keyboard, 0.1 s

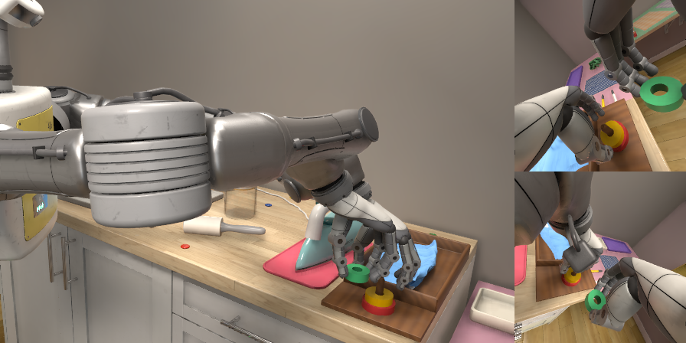R 187 339 694, 1 100 0, 99 0 16, 32, tips 14 25 134, 25 74 135, 7 73 135, -11 67 132. L 256 396 782, 1 100 -1, -94 2 35, 57, tips 12 -13 134, 25 -87 136, 6 -86 136, -11 -80 132. Base. Camera 471, 1 25 97, 100 -5 0

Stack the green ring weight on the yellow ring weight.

R> d15 w14 x15 L> a10 r9 w6 z5 thumb 1 -1 0 ring 0 -2 0
